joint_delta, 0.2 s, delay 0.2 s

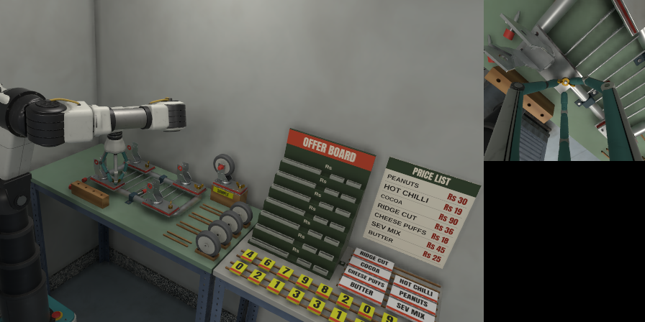R joints 87 26 -109 96 -96 71 -36, 454 -18 64, 0 0 -100, 31 -95 0, 26, tips 0 -19 199, 20 8 200, -16 9 200. Torso joints 420. Base. Camera -636 -1120 981, 81 39 -45, 49 -86 13

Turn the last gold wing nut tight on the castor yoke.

R492499513499494509775486t500502499i494503499m500500500 B500500500
